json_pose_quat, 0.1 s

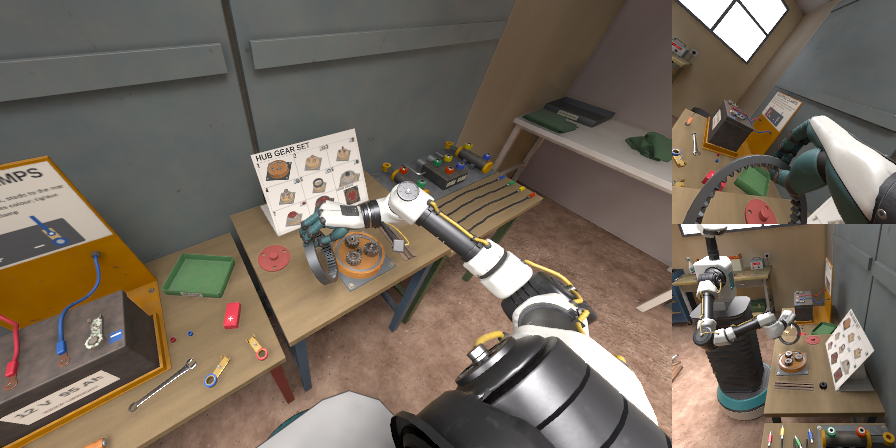R 450 -214 186, 28 64 -71, 28 65 70, 10, tips 15 28 125, 23 53 124, 6 54 124, -10 43 55, -22 42 50. Base. Camera 100 -49 648, 57 -39 -72, -53 -85 4
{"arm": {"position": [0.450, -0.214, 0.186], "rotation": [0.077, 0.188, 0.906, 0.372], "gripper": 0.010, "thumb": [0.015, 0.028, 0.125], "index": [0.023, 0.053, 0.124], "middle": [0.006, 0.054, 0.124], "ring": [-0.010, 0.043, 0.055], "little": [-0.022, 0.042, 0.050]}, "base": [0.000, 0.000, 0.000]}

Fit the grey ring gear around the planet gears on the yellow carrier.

{"arm": {"position": [0.454, -0.268, 0.201], "rotation": [0.072, 0.186, 0.909, 0.365], "gripper": 0.000, "thumb": [0.018, 0.063, 0.111], "index": [0.021, 0.046, 0.121], "middle": [0.006, 0.047, 0.121], "little": [-0.022, 0.042, 0.051]}}
